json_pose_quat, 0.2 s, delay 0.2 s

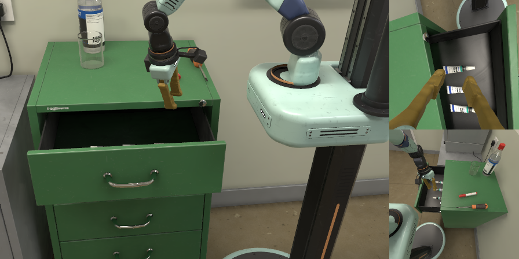R 309 -120 209, -21 -20 -96, 40 88 -27, 32. Camera 434 808 702, -16 -83 -53, -99 16 5
{"arm": {"position": [0.309, -0.120, 0.209], "rotation": [0.082, -0.218, -0.965, 0.122], "gripper": 0.032}}

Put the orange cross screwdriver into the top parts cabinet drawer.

{"arm": {"position": [0.269, -0.205, 0.223], "rotation": [0.127, -0.329, -0.932, 0.081]}}
